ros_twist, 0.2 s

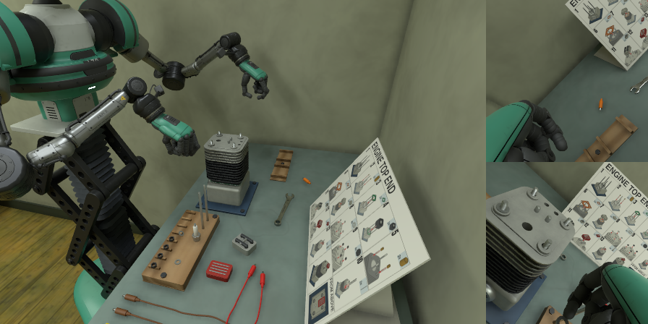R 379 -44 197, 1 0 -100, 99 11 1, 3, tips 18 32 107, 19 57 109, 6 44 66, -10 42 59, -22 41 53. L 502 304 273, 0 0 -100, -98 18 0, 10, tips 18 -29 106, 17 -64 108, 6 -43 74, -10 -40 66, -22 -39 59. Base. Camera 747 -676 582, -25 83 -49, 96 28 -1

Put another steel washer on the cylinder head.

right_twist: {linear: {x: 0.103, y: 0.165, z: 0.121}, angular: {x: 0.01, y: 0.02, z: 0.65}}
right_gripper: {position: 0.000}
right_thumb: {thumb_x: 0.000, thumb_y: 0.000, thumb_z: 0.000}
right_index: {index_x: 0.000, index_y: 0.000, index_z: 0.000}
right_middle: {middle_x: 0.000, middle_y: 0.000, middle_z: 0.000}
right_ring: {ring_x: 0.000, ring_y: 0.000, ring_z: 0.000}
right_little: {little_x: 0.000, little_y: 0.000, little_z: 0.000}
left_twist: {linear: {x: 0.000, y: 0.000, z: 0.000}, angular: {x: 0.00, y: 0.00, z: 0.00}}
left_gripper: {position: 0.010}
left_thumb: {thumb_x: 0.000, thumb_y: 0.000, thumb_z: 0.000}
left_index: {index_x: 0.000, index_y: 0.000, index_z: 0.000}
left_middle: {middle_x: 0.000, middle_y: 0.000, middle_z: 0.000}
left_ring: {ring_x: 0.000, ring_y: 0.000, ring_z: 0.000}
left_little: {little_x: 0.000, little_y: 0.000, little_z: 0.000}
cmd_vel: {linear: {x: 0.000, y: 0.000}, angular: {z: 0.00}}
